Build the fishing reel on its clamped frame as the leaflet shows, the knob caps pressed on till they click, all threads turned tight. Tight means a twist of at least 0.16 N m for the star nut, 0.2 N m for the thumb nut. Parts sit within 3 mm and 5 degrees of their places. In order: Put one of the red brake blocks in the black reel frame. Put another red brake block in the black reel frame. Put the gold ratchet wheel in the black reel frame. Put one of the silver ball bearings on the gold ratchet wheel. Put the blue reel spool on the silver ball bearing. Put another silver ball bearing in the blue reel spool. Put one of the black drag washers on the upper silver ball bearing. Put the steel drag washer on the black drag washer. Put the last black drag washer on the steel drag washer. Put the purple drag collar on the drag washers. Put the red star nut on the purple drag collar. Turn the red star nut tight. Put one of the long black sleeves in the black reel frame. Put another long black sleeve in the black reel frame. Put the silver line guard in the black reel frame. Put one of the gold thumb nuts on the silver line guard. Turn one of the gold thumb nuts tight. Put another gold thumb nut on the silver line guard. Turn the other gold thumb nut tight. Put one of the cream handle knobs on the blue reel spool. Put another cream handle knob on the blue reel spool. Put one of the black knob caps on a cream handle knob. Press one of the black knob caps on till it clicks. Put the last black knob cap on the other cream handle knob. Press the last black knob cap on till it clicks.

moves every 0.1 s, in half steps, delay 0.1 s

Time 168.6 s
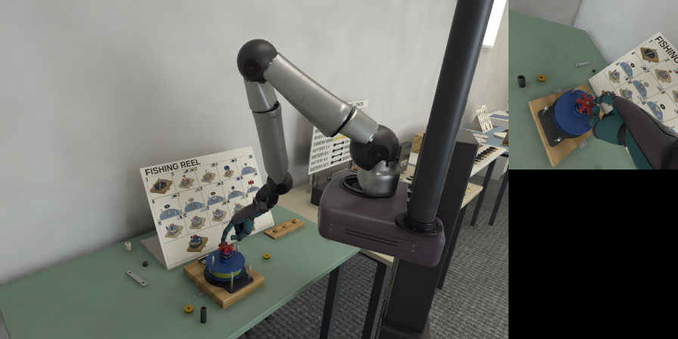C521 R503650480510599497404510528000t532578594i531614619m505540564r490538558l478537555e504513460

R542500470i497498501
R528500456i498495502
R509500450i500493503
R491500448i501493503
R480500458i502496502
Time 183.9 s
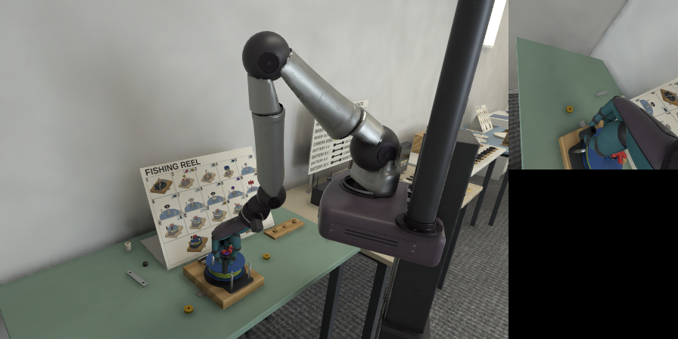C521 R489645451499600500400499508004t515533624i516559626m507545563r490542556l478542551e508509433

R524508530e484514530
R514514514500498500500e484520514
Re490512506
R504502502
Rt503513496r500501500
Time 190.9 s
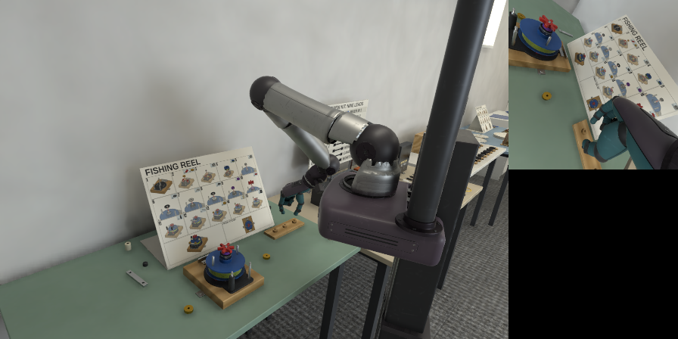C521 R545650539501599517401499513019t515524625i516571626m506544574r490540566l479539559e515540507

R543512616506502498500
R525512620506504498500
R505512622506504500500e534532536
R483514620506504498500e522530524
R463514614506502498500e510532514
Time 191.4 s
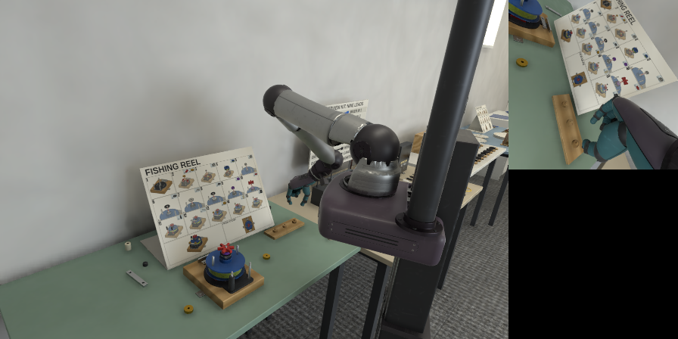C521 R551653566502598520401499515019t515524625i516571626m506544574r490540566l479539559e524546517

R441516607506502498500
R427514601508504500500
R417516593508504500500
R413514589
R409516587506502498500
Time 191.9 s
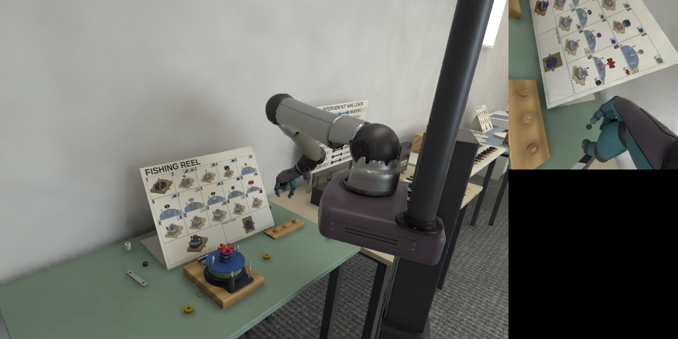C521 R538657590504597523401500517019t515524625i516571626m506544574r490540566l479539559e525553519

R409516587506504498500
R411518583508504500500
R417520577
R427522567506502500500
R439526555506502500500
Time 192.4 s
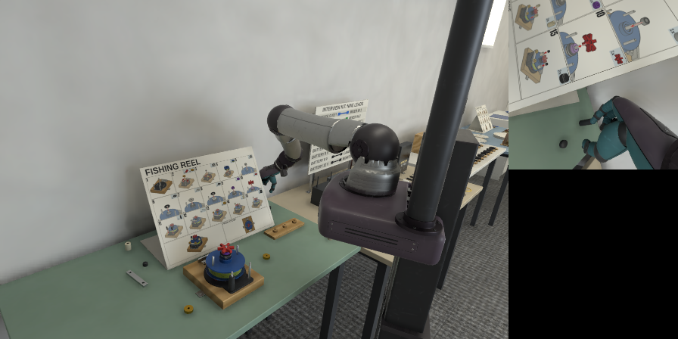C521 R519661609505596526402500519019t515524625i516571626m506544574r490540566l479539559e529564522

R458528538
R476530520
R490522506
hold
hold
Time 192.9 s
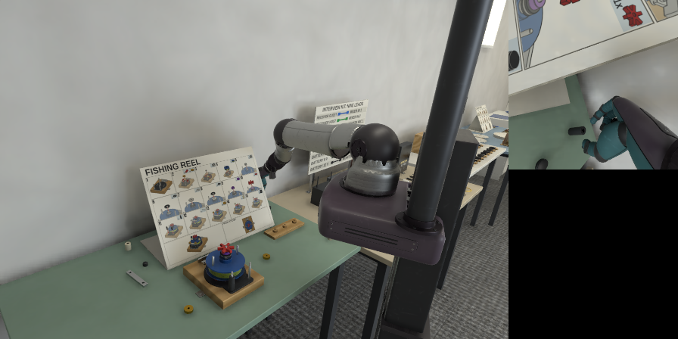C521 R512667616506596528402500520019t515524625i516571626m506544574r490540566l479539559e533572524

hold
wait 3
R500496496
hold
hold
hold
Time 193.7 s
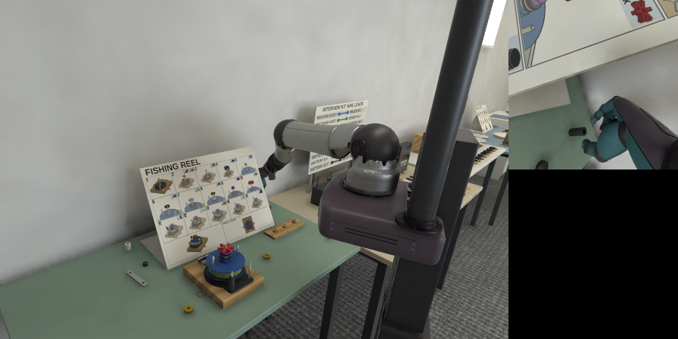C521 R512667616505596529402500520019t515524625i516571626m506544574r490540566l479539559e533572524

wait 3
R502514496
R502528496
R502536496
R500532496
R500518498
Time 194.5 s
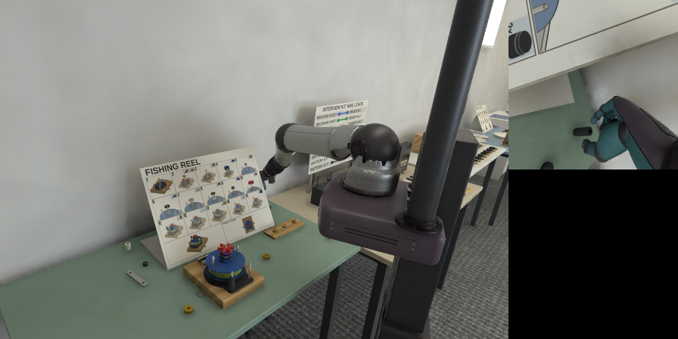C521 R512672616506596528402500520019t515524625i516571626m506544574r490540566l479539559e535575524

hold
hold
R502498496
hold
hold
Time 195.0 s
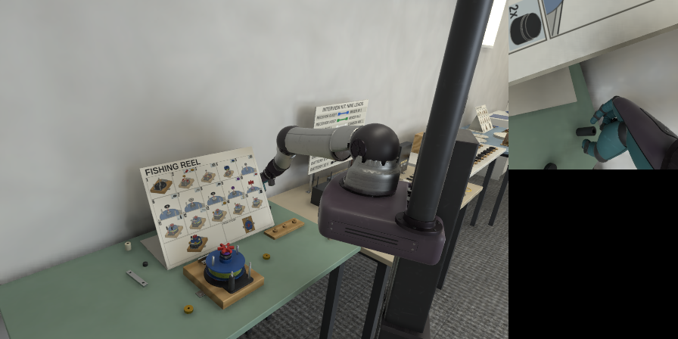C521 R512674616505596529402500520019t515524625i516571626m506544574r490540566l479539559e536577524

Rt500505500i500493500
hold
Rt500505500i500493500
Rt500505500i500493500
Rt500504500i500493500
Rt500504500i501492499
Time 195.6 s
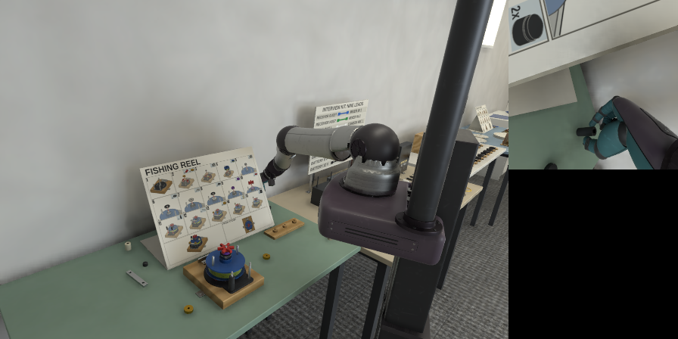C521 R512674616505596529402500520007t515530625i516561626m506544574r490540566l479539559e536577524

Rt500502499i501495498
Rt500507498i501492497m500500499r500500499l500500499
Rt501512496i502490496m500500497r500500497l501500497
Rt502514496i502489496
Rm500500497r500500497l501501497
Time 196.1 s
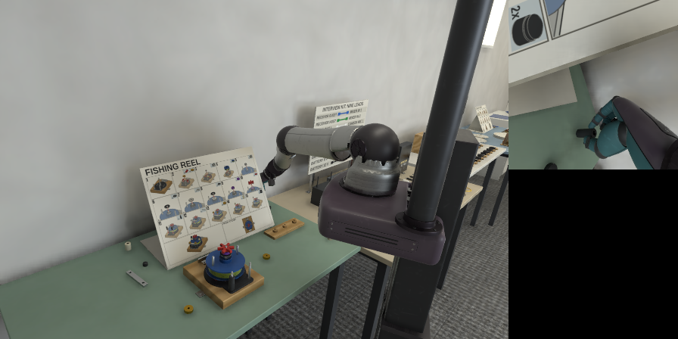C521 R512674616505596529402500520005t515531624i516558625m506544572r490540564l479539557e536577524

Rm500500497r500500497
Rm500500497l500500498
Rm500500497r500500497l500500498
hold
R502494498500502500500m500500497r500501497l500501498
R506480494502504500500
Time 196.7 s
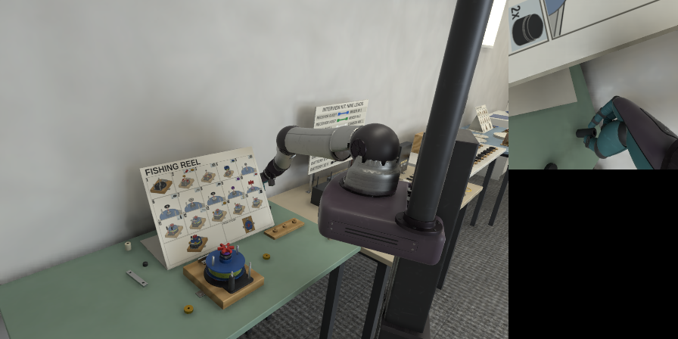C521 R512674616505596529402500520005t515532624i516558625m506544567r491540559l479540553e536577524

R514462484502508500500m500500497l500501498
R532452464500512500500m500500497r499501499e442438473
R555452443500516498500e436424467
R571458425500520498500e440422465
R581462415500524500500m500501499r500501499
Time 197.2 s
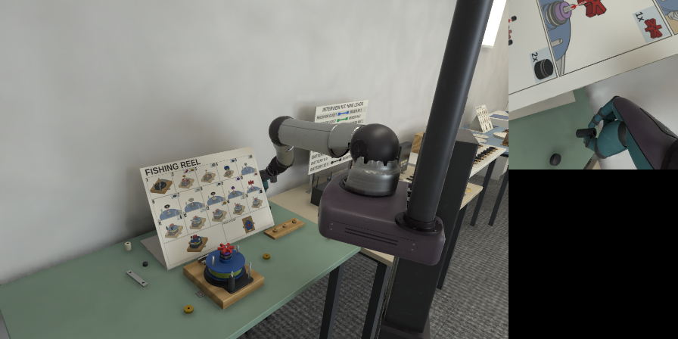C521 R518666609508595529404500528005t515532624i516558625m506544563r490542557l478541551e525564519

R585468409498524500500
R589472407498524500500e468442470
R589476407498524498500e472456472
R587476407498524498500
R581474405500524500500
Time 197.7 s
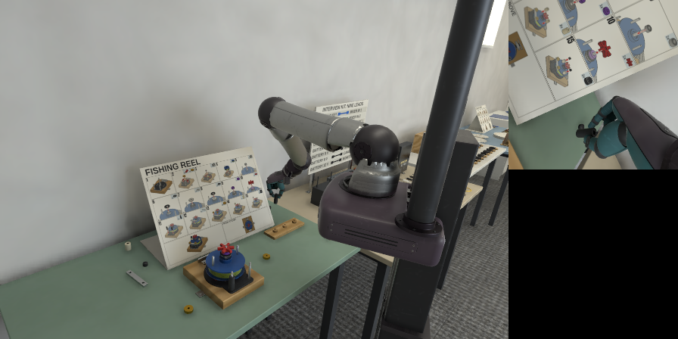C521 R535660592512595527410499543005t515532624i516558625m506545562r490542556l478541551e519552514

R577476401500524500500
R563476393498524500500e476466468
R549474387498526498500e470468458
R529474380498526500500e461468446
R511476378500524500500
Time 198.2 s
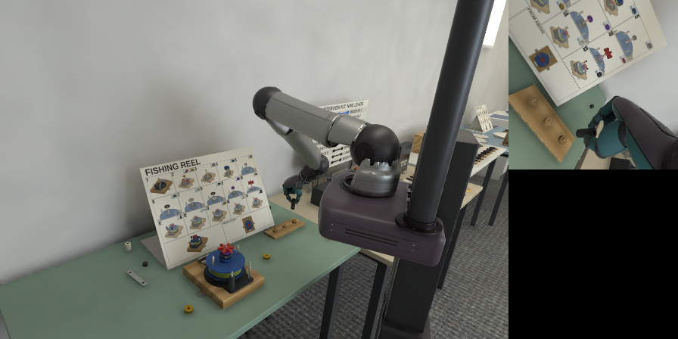C521 R551654567518596524421500561005t515532624i516558625m506545562r490542556l478541551e512543505

R491478378500524500500
R473480380500524498500
R457482382498524498500e451460387
R447484385498524500500
R441484387498524500500
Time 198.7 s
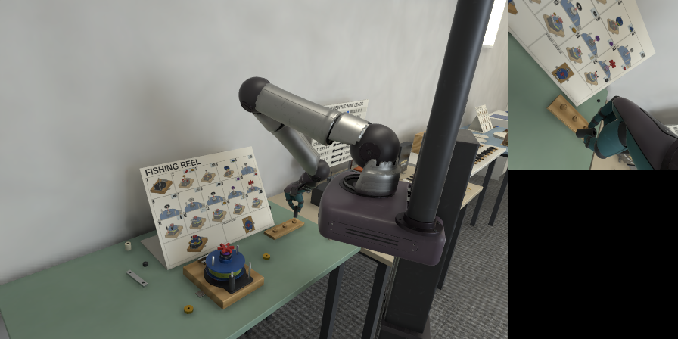C521 R546649540522595520434500575005t515532624i516558625m506545562r490542556l478541551e501534483

R441484389500524500500
R441484389500524500500
R441484391500524500500e494456326
R439484391500524500500
R439484391500524500500
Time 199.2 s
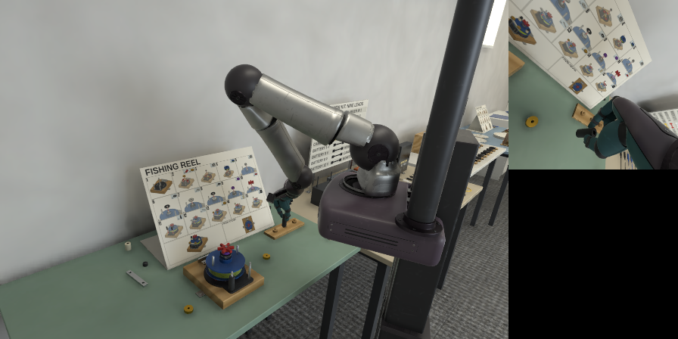C521 R534646518525596516447499585005t515532624i516558625m506545562r490542556l478541551e497526456

R439484391500524500500
R439484391498524500500t503512497
R439486391498524498500
R441488389498524500500
R441490391500524500500e620568309
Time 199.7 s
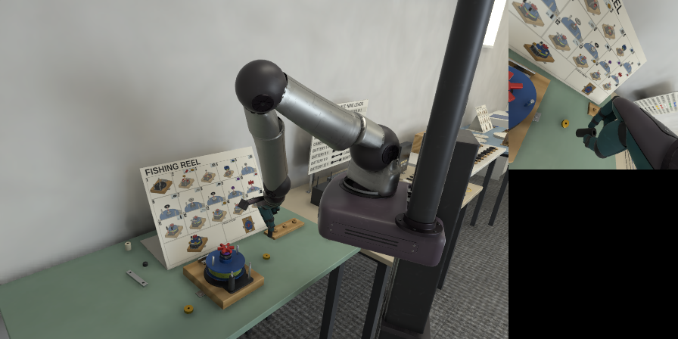C521 R520643494528595511464500593005t517532624i516558625m506545562r490542556l478541551e508522412

R445492397500522500500e614568351
R451498411500520498500e593562393
R461506428500516498500
R475518452498512500500
R486524472498508500500
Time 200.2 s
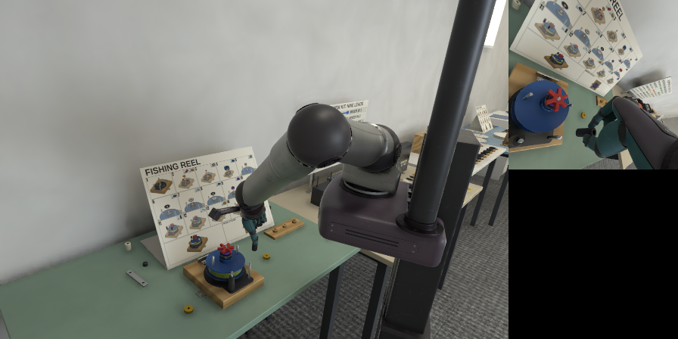C521 R508642472529595507480499598005t517532624i516558625m506545562r490542556l478541551e530536380

R494520490
hold
hold
Rt500512496
hold
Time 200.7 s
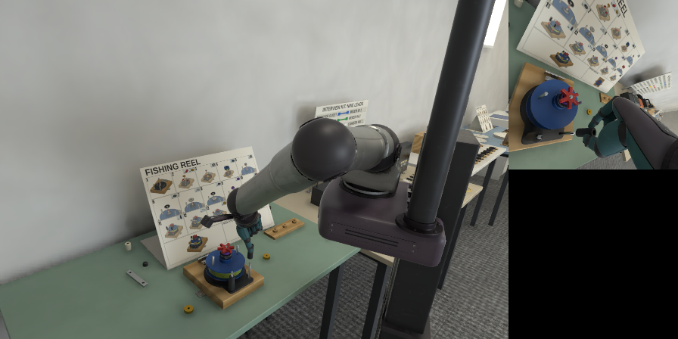C521 R505645468529595505483500599005t517532624i516558625m506545562r490542556l478541551e531540378

hold
hold
R504500502
R504500504
hold
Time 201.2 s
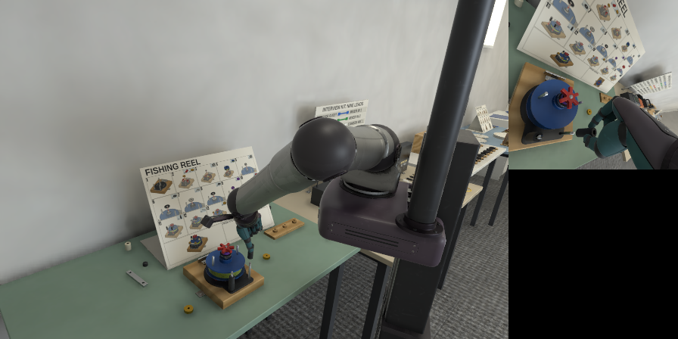C521 R506645468529595505483500599005t516532624i516558626m506545562r490542556l478541551e531540379

hold
hold
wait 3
R502500502502500498500
R500502500502500496500
R500504500504500494500
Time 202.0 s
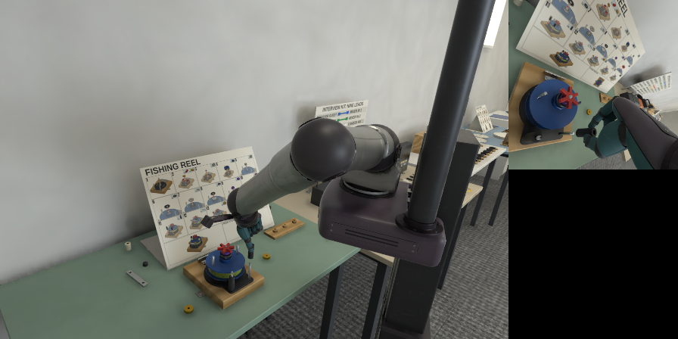C521 R506646469530595505483500599005t516532624i516558626m506545562r490542556l478541551e531541378

R500508500
R502512502
R502514500
R502514502
R502512502
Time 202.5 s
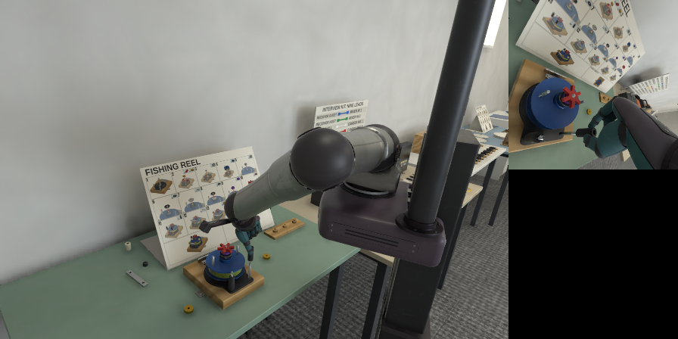C521 R505648468532594507483499599005t516532624i516558626m506545562r490542556l478541551e531544378

R502512502
R502512500
R502514500
R502514502
R502512502
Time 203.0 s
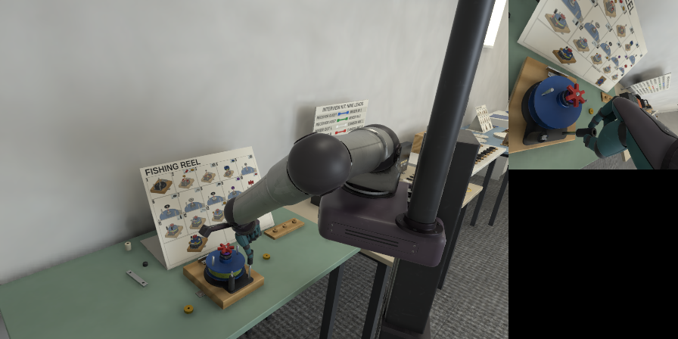C521 R505651468532594507483499599005t516532624i516558626m506545562r490542556l478541551e530546378

R502508502
hold
hold
hold
R504518500
R502536500
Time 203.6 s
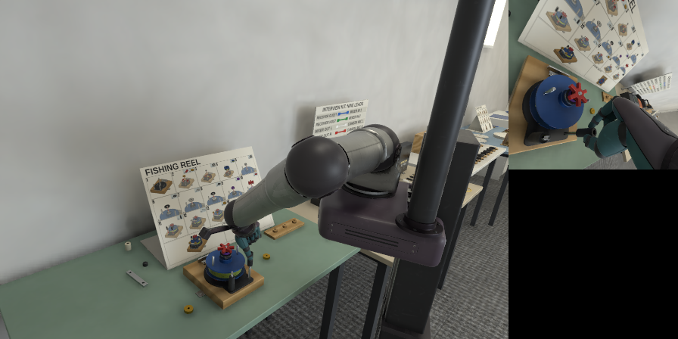C521 R505653468532594507483499599005t516532624i516558626m506545562r490542556l478541551e529548378

R502550502
R502552502
R502546502
R504536502
R504522502
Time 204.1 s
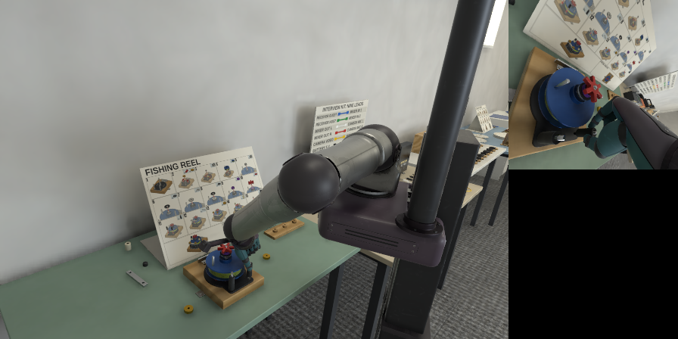C521 R505664468532594507483499599005t516532624i516558626m506545562r490542556l478541551e526556379

hold
hold
R502500500498500500500
hold
hold
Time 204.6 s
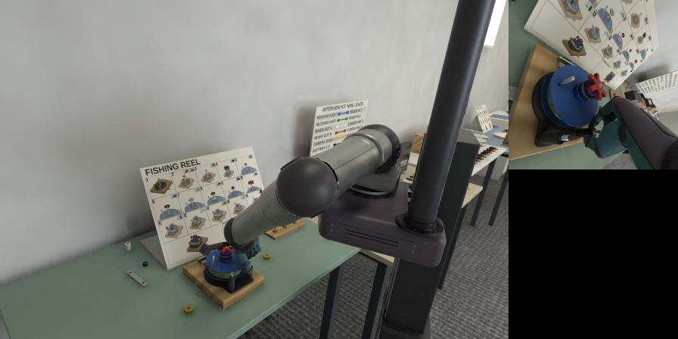C521 R506665468532594506483499599005t516532624i516558626m506545562r490542556l478541551e526557379

R502500500t500509498i501492498
R502500498t500503499i500497499
Rt500499500i500501500
Rt500497500i500503500
Rt500495500i500504500
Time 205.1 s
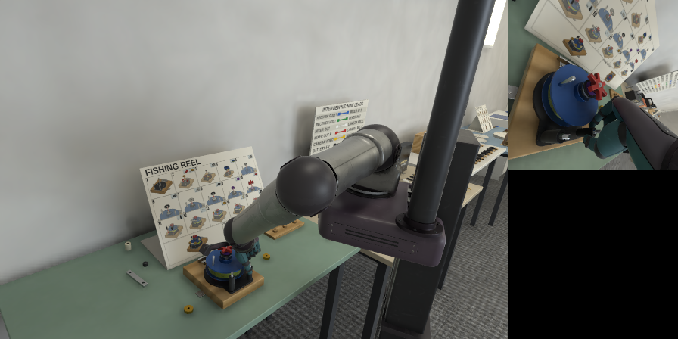C521 R506665468532594506483499599007t516531624i516560626m506545562r490542556l478541551e526556379

Rt500494500i500507499m500499505r500500503l500500503
Rt499498500i499508499m500499504r500499504l500499503
Rm500499507r500500505l501498506
Ri499504500r500500504
Rm500501504r500500503l500500503
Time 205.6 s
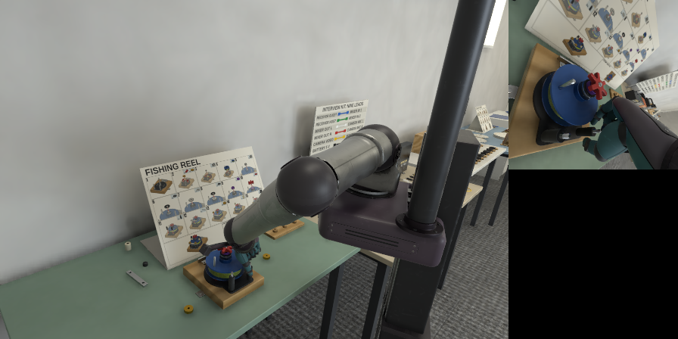C521 R506665468532594506483499599015t515527624i515569625m507543570r490542562l479539557e526556379

Rm500500502r500500502l500500502
Ri500499500m500500502r500500502
R502492500m500500502
R502470500i500498500m500500502r500499501l500500501e512482492
R502442500i500498500m500500502r500499501
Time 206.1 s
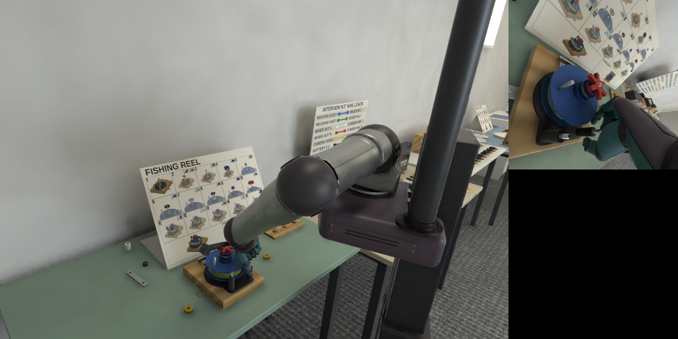C521 R506664468532594506483499599015t515527624i515570625m507544572r490542565l479539559e526556379

R502414502i500498500
R502396502r500499501
R502390502
R504396502i500499500
R504412502
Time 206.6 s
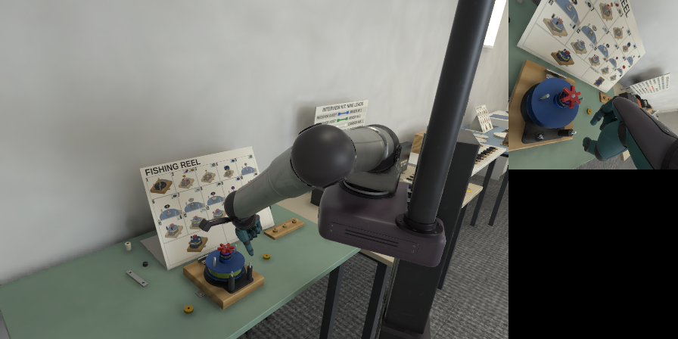C521 R505644468532595506483500599014t515527624i515568625m507543574r490540566l478539560e531542378

R504430502
R504458502
hold
R502496502
hold
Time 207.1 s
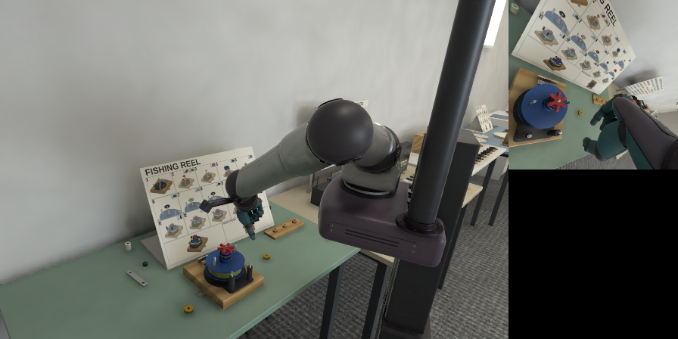C521 R506633468532594506483500599014t515527624i515567625m507543574r490540566l478539560e536532378

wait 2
Rt500495501i500506502
Rt499483502i499519502
Rt500470501i500530500
Rt501468498i501529497
Rt501478496i501518496
hold
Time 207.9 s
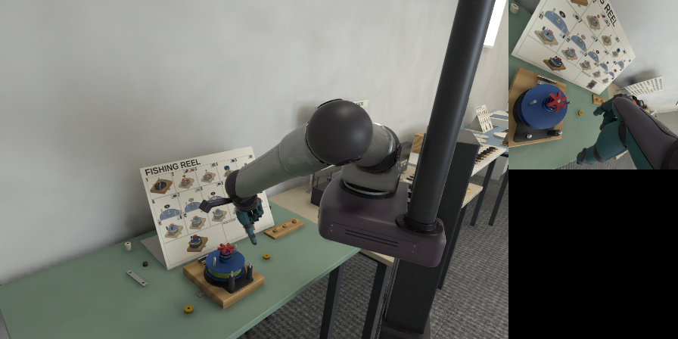C521 R506633468532594506483500599064t515494625i515601625m507544574r490540566l478539560e536532378

hold
hold
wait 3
R498500504500498500500
R490500510502492498500
R480502518504484494500e486506506
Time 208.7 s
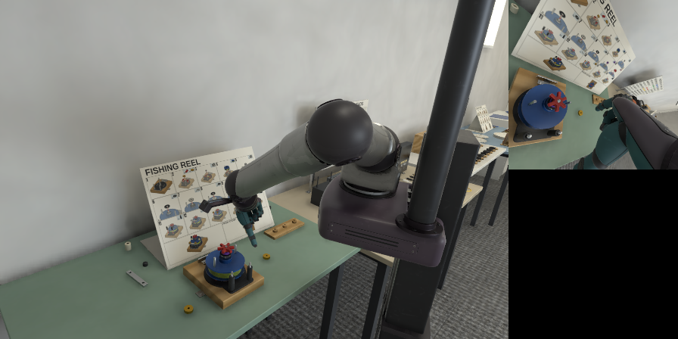C521 R505633468532594506483500599072t515488623i515605623m507544574r490540566l478539560e536532378

R466504524506476490500e474502514
R452506529506466488500e464498524
R436510535506456488500e454494533
R420514537506446486500e448494541
R404516537506438484500e441492549
